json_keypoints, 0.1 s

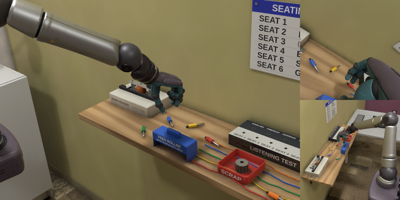R 556 -262 137, 10 -2 -100, 99 -3 10, 33, tips 15 23 124, 24 70 125, 6 71 125, -10 41 66, -21 39 59. Base. Camera -115 -1101 701, 52 72 -45, 79 -61 -8
{"arm": {"points": [544.4, -258.9, 256.6, 529.5, -261.1, 134.7, 582.2, -262.7, 139.8], "thumb": [15.0, 22.6, 124.2], "index": [24.0, 70.4, 125.2], "middle": [6.3, 70.7, 125.3], "ring": [-10.0, 40.6, 66.1], "little": [-21.3, 38.8, 59.3]}, "base": [0.0, 0.0, 0.000]}

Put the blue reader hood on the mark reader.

{"arm": {"points": [534.5, -304.7, 236.1, 509.5, -307.5, 115.8, 562.0, -301.8, 116.4], "thumb": [14.7, 22.7, 124.2], "index": [23.9, 70.8, 125.3], "middle": [6.3, 71.2, 125.1], "ring": [-10.0, 40.6, 66.2], "little": [-21.1, 38.9, 59.3]}, "base": [0.1, 0.0, 0.000]}
